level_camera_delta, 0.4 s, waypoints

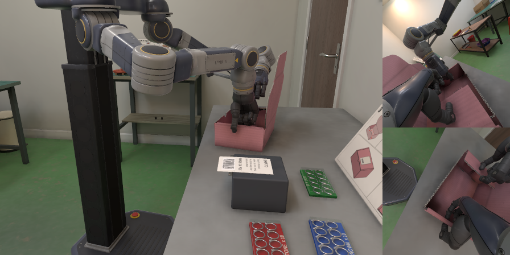R 136 312 863, -17 90 -40, 36 43 83, 3, tips 18 32 107, 20 55 105, 7 45 62, -10 43 56, -22 42 51. L 197 260 1004, -14 94 -32, 37 34 86, 30, tips 16 -16 107, 16 -78 108, 6 -44 74, -10 -40 66, -21 -39 60. Base. Camera 1158, 0 32 95, 100 1 0

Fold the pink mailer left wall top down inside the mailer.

R499505500500500501497t501516489i501487495m500499501r500500500l501499501 L531448572483500507499t500500500i500500499m500500500r500500501l500500499 B500500500
